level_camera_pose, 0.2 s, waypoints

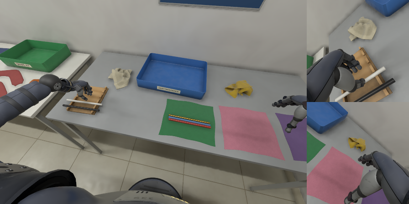R 505 417 254, 0 100 0, 22 0 98, 96, tips 15 -12 123, 21 106 124, 4 106 125, -13 107 122, -28 104 102. L -384 549 472, 0 100 0, -22 0 -97, 24, tips 14 -27 125, 21 -66 126, 4 -66 125, -12 -67 121, -27 -68 109. Base. Head 10 52. Camera 649, 0 79 61, 100 0 0
R626604314500600500522500598096t500500500i500500500m500500500r500500500l500500500 L404637368500600500478500403024t500500500i500500500m500500500r500500500l500500500 B500500500 E500500

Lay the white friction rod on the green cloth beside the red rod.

R626604314500600500521500598096 L391646371499600500478500402023i500501500 B500500499
